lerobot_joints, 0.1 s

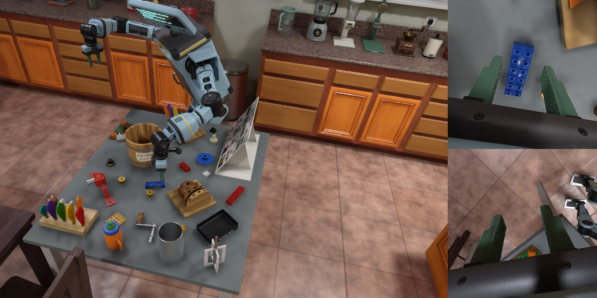R joints 123 44 -85 91 96 -101 120, 541 -257 282, 0 -1 -100, -95 -31 0, 44. L joints 107 79 -100 73 94 -73 -28, 439 633 78, 0 -1 -100, 36 93 -1, 47. Torso joints 420. Base. Camera 785 1766 1202, -40 -67 -63, -88 47 7
{"right_j1.pos": 123.0, "right_j2.pos": 43.7, "right_j3.pos": -84.7, "right_j4.pos": 91.1, "right_j5.pos": 95.7, "right_j6.pos": -101.0, "right_j7.pos": 120.4, "right_grip.pos": 40, "left_j1.pos": 107.4, "left_j2.pos": 79.0, "left_j3.pos": -99.9, "left_j4.pos": 73.2, "left_j5.pos": 94.4, "left_j6.pos": -72.9, "left_j7.pos": -27.5, "left_grip.pos": 43, "t1.pos": 420.1, "forward.pos": 0.0, "left.pos": 0.0, "turn_left.pos": 0.0}

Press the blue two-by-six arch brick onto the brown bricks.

{"right_j1.pos": 123.0, "right_j2.pos": 43.6, "right_j3.pos": -84.7, "right_j4.pos": 91.0, "right_j5.pos": 95.7, "right_j6.pos": -101.0, "right_j7.pos": 120.3, "right_grip.pos": 40, "left_j1.pos": 106.9, "left_j2.pos": 77.7, "left_j3.pos": -99.8, "left_j4.pos": 71.9, "left_j5.pos": 94.6, "left_j6.pos": -72.6, "left_j7.pos": -27.6, "left_grip.pos": 43, "t1.pos": 420.0, "forward.pos": 0.1, "left.pos": 0.0, "turn_left.pos": 0.0}
